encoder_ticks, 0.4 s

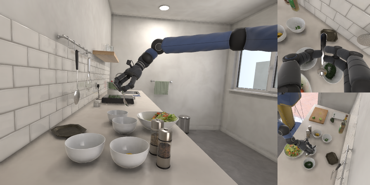R joints -15 103 6 78 -40 35 151, 774 -843 219, 61 33 -72, 58 -80 13, 2, tips 0 -15 159, 15 10 160, -15 9 160. Torso joints 703. Camera 729 -28 291, -8 -99 -10, -100 8 5
1875,3222,2114,2935,1592,2449,3766,2,0,-15,159,15,10,160,-15,9,160,703

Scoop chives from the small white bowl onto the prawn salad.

1729,3268,2190,2871,1659,2505,3837,0,0,-12,157,15,8,159,-15,7,158,703
